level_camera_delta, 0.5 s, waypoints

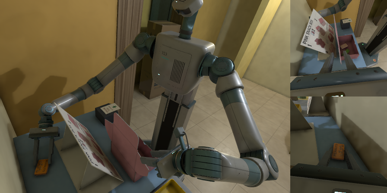R -399 771 495, 19 58 -79, -97 0 -23, 51. L 85 532 396, -45 71 54, 77 0 64, 40. Base. Camera 1595, 7 55 83, 99 -13 0

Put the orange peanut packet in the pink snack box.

R484472532500500500490 L500500500 B500500500
